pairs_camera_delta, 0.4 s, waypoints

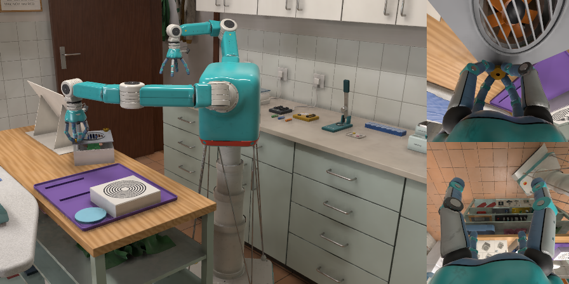R -205 -369 2403, -1 95 32, -9 32 -94, 126, tips 0 -73 123, 72 0 123, 0 72 123, -72 0 123. L -563 -15 1880, -1 95 32, 85 -16 51, 20, tips 0 17 123, 16 0 123, 0 -17 123, -17 0 123. Base. Camera 710, 1 -95 -32

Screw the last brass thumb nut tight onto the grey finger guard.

R: position x=+0 y=-1 z=+0 rotation rx=+0.0 ry=+0.1 rz=+0.1 index index_x=+0 index_y=+0 index_z=+0 ring ring_x=+0 ring_y=+0 ring_z=+0 | L: rotation rx=-0.6 ry=+45.2 rz=+14.8 grip=+2 thumb thumb_x=+0 thumb_y=+2 thumb_z=+0 index index_x=+2 index_y=+0 index_z=+0 middle middle_x=+0 middle_y=-1 middle_z=+0 ring ring_x=+0 ring_y=+0 ring_z=+0 | base forward=+0 left=+0 turn_left=+0.0
